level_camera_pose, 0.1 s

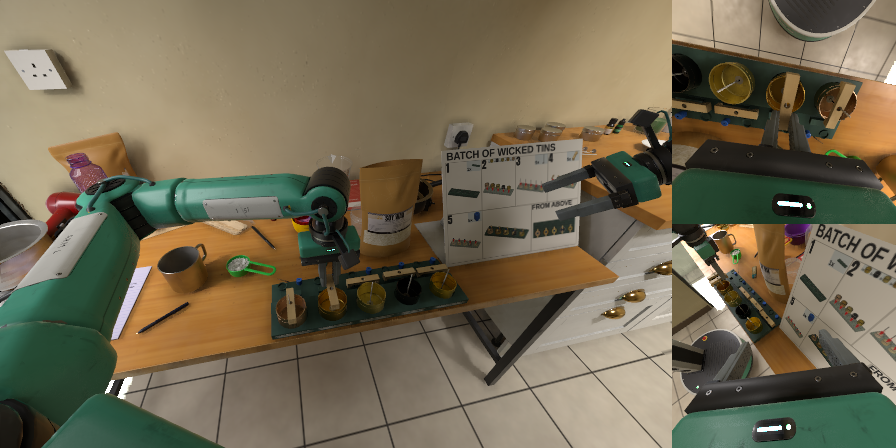R 448 285 443, -72 64 27, 35 0 94, 100. L -14 429 359, 0 100 -1, -98 0 -20, 15. Base. Head 18 38. Camera 518, 0 62 79, 100 0 0
R612571361428564527535500594100 L496607340500600499402500480015 B500500500 E500500

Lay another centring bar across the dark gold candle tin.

L496611340500600500402500480000 E499500
